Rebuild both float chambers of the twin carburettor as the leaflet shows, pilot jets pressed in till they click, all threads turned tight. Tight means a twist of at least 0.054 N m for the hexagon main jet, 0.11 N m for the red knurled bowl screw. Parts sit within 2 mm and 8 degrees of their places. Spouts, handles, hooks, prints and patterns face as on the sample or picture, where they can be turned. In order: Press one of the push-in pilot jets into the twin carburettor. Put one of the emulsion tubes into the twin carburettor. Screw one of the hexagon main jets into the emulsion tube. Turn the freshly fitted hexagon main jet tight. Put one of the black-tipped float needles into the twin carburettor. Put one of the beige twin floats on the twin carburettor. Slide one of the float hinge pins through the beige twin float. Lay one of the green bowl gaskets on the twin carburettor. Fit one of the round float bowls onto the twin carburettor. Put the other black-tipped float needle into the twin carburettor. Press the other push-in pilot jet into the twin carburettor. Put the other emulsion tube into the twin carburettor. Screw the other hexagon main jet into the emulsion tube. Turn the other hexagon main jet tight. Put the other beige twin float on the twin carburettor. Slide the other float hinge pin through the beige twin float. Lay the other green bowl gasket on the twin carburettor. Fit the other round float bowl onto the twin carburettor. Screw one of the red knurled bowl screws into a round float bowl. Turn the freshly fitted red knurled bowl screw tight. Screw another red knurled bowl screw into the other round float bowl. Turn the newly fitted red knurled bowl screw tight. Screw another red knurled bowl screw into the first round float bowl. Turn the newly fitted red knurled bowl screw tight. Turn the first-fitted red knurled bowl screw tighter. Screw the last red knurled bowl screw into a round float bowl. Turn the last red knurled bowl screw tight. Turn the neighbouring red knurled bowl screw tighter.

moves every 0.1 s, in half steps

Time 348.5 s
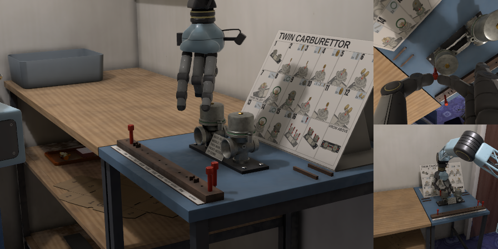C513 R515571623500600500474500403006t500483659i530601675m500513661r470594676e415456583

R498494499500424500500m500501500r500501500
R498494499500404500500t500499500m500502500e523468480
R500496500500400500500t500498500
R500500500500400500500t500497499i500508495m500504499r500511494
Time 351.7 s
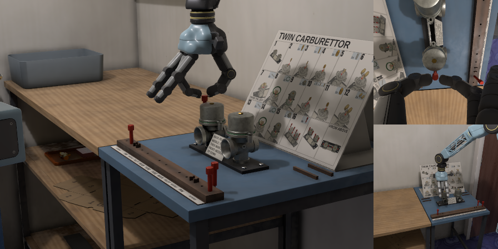C513 R513571624499600500406499467013t500481658i530623658m500517660r470625657e465432545

hold
Rm500499500
R499500502500504500500t500504500m500496500
R497500501500508500500t500505500m500495500
R498500499500520500500t500505500m500495500
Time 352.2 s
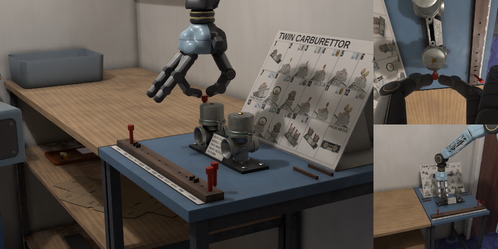C513 R513571624499600500405499469010t500482658i530623658m500515660r470625657e465432545

R499500497500536500500t500499500m500495500
R499500497500564500500t500503498i500501499m500495497r500499501
R501502498500590500500t500510494i500498502m500486491r500494505
R501502498500604500500t500516490i500494505m500478484r500493506
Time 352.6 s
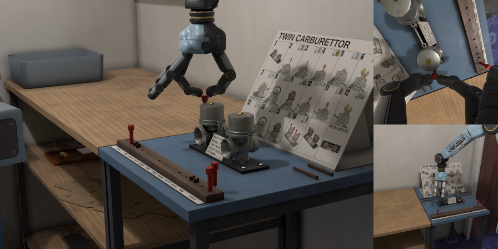C513 R513571624499600500400499509007t500482659i530622659m500512660r470623658e461431548

R501500498500606500500t500518488i500491507m500475481r500493506e457500528
R499500497500606500500t500519488i500491507m500473481r500492506
R499500496500606500500i500494504r500492506
R499500496500604500500i500497502r500492506
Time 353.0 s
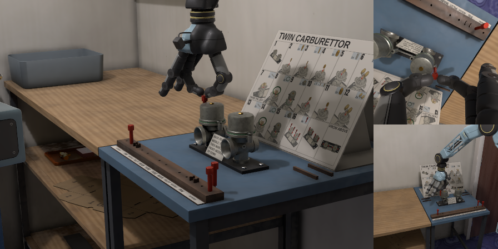C513 R514571624499600500432499574006t500483659i530609669m500513661r470614666e454432553

R497500495500604500500r500492505
R497502495500604500500r500492505e459508531
R497502495500604500500
R497502497500604500500i500502498r500494503
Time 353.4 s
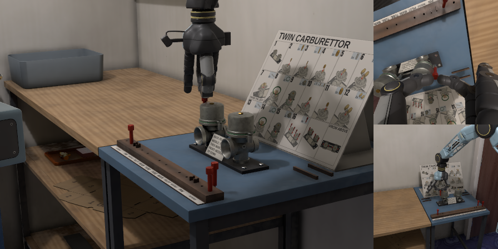C513 R514571624499600501497499600006t500483659i530606672m500513661r470605672e446433559

R497502497499604502500
R495502496499604502500r500495502e459516531
R495502496498604499500r500495502
R495502496498604499500
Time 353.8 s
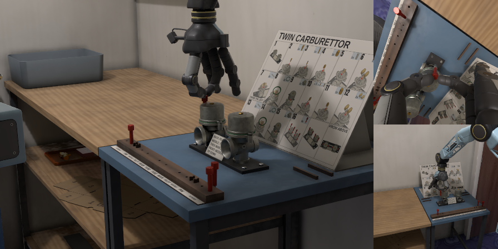C513 R514571624499600501557500582006t500484659i530602674m500513661r470599674e439436564

R494502498500604500500r500496502
R494502498499604502500
R494502498499602502500e463522530
R496502499499600502500
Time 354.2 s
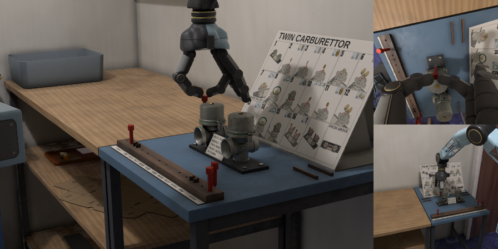C513 R514571624499600500597501524006t500484659i530602674m500514661r470595676e432440569

R496502499498600499500
R496502499498600499500
R496502499500600500500e464528528
R496502499500600500500
